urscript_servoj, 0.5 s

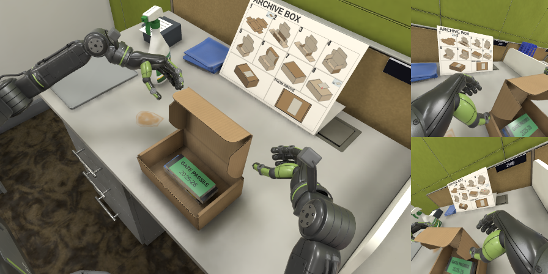R joints 71 52 -43 84 101 -64 49, 583 -209 223, -5 87 -50, 99 -1 -13, 45, tips 15 16 125, 21 77 126, 4 77 125, -13 78 122, -27 80 110. L joints 68 45 -45 84 92 -59 38, 599 155 175, -5 -77 -64, -99 10 -4, 56, tips 15 -11 124, 21 -82 125, 4 -83 125, -13 -83 122, -28 -85 109. Torso joints 232. Base. Camera 199 -419 781, 45 47 -76, 73 -68 1
servoj([1.2344, 0.9126, -0.7534, 1.4583, 1.7669, -1.1091, 0.8496]) # right
rq_move(134) # right
set_thumb([0.015, 0.016, 0.125]) # right
set_index([0.021, 0.077, 0.126]) # right
set_middle([0.004, 0.077, 0.125]) # right
set_ring([-0.013, 0.078, 0.122]) # right
set_little([-0.027, 0.080, 0.110]) # right
servoj([1.1796, 0.7876, -0.7824, 1.4705, 1.6134, -1.0287, 0.6645]) # left
rq_move(106) # left
set_thumb([0.015, -0.011, 0.124]) # left
set_index([0.021, -0.082, 0.125]) # left
set_middle([0.004, -0.083, 0.125]) # left
set_ring([-0.013, -0.083, 0.122]) # left
set_little([-0.028, -0.085, 0.109]) # left
set_torso([0.232])
set_base([0.000, 0.000, 0.0000])

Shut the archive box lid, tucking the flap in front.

servoj([1.3663, 0.8836, -0.7950, 1.4885, 1.7422, -1.1537, 0.9807]) # right
rq_move(135) # right
set_middle([0.004, 0.078, 0.125]) # right
set_ring([-0.013, 0.078, 0.121]) # right
servoj([1.1924, 0.7945, -0.7804, 1.4920, 1.5693, -1.0233, 0.3611]) # left
rq_move(71) # left
set_thumb([0.015, -0.005, 0.124]) # left
set_index([0.021, -0.089, 0.125]) # left
set_middle([0.004, -0.089, 0.125]) # left
set_ring([-0.013, -0.090, 0.122]) # left
set_little([-0.028, -0.092, 0.108]) # left
